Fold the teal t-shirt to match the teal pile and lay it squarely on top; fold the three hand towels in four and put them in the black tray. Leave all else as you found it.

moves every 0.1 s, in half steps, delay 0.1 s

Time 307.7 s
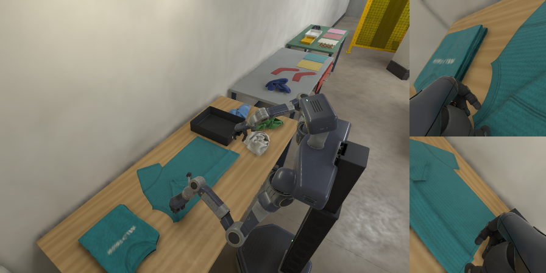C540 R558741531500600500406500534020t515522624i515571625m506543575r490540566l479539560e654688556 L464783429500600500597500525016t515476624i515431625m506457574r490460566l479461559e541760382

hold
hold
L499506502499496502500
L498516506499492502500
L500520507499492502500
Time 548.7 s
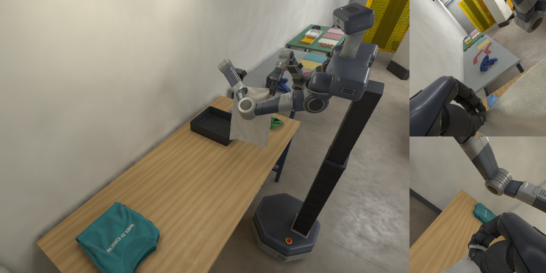C540 R604669552486597478445474420000t519546622i525556625m506554624r490543556l478542551e667683611 L556669584515596522446526420000t517455622i521443626m504447624r490457556l478458551e556654486

hold
B501503500
B504511500
B507524500
B511536500
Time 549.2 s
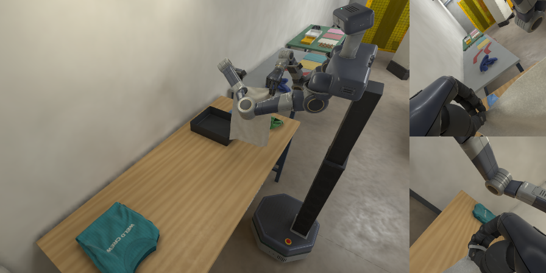C540 R603669551485596478445474421000t519546622i525556625m506554624r490543556l478542551e666683610 L555669583514597521446526420000t517455622i521443626m504447624r490457556l478458551e554654485

B514545501
B516551501
B518556501
B518557501
B517554501
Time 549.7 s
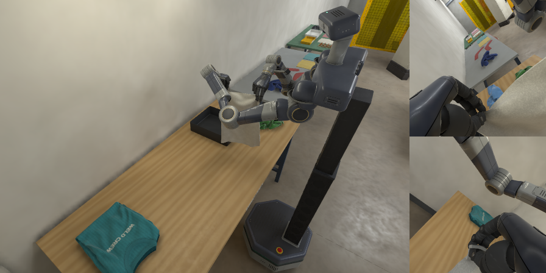C540 R578669532486597479445474420000t519546622i525556625m506554624r490543556l478542551e644683593 L530669563515596522446526420000t517455622i521443626m504447624r490457556l478458551e533654468

B515549501
B513542500
B510533500
B507521501
B503509501
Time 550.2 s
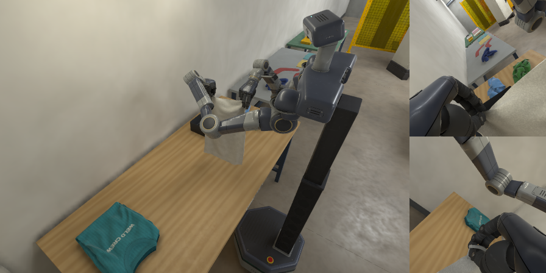C540 R558669516486597479446475420000t519546622i525556625m506554624r490543556l478542551e624683577 L511669547515596522446527420000t517455622i521443626m504447624r490457556l478458551e512654451

hold
hold
hold
hold
hold
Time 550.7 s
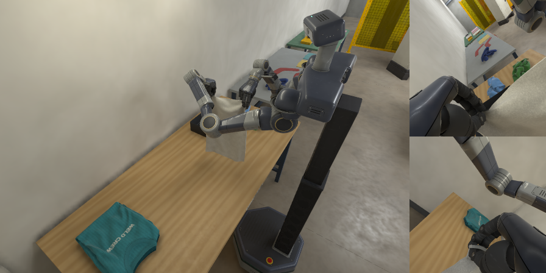C540 R560669517485596478446474420000t519546622i525556625m506554624r490543556l478542551e622683575 L512669548514597522446526420000t517455622i521443626m504447624r490457556l478458551e511654449

hold
hold
hold
hold
hold
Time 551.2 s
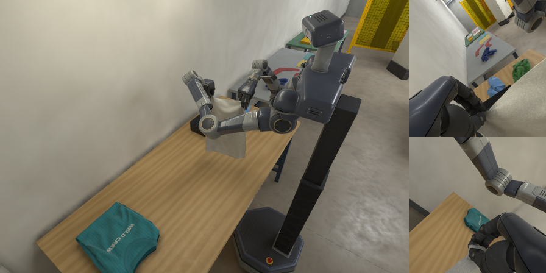C540 R558669516486597478446474420000t519546622i525556625m506554624r490543556l478542551e622683575 L510669547515596522446526420000t517455622i521443626m504447624r490457556l478458551e511654449

hold
hold
hold
hold
hold
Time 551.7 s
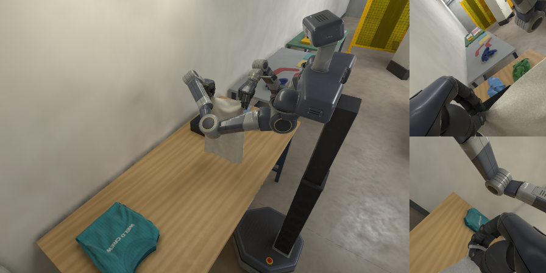C540 R558669516486597478446474420000t519546622i525556625m506554624r490543556l478542551e622683575 L511669547515596522446526420000t517455622i521443626m504447624r490457556l478458551e511654449

hold
hold
hold
hold
hold
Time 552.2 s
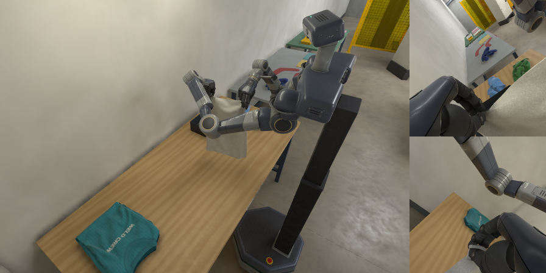C540 R558669516486597478446474420000t519546622i525556625m506554624r490543556l478542551e622683575 L511669547515596522446526420000t517455622i521443626m504447624r490457556l478458551e511654449

hold
hold
hold
hold
hold
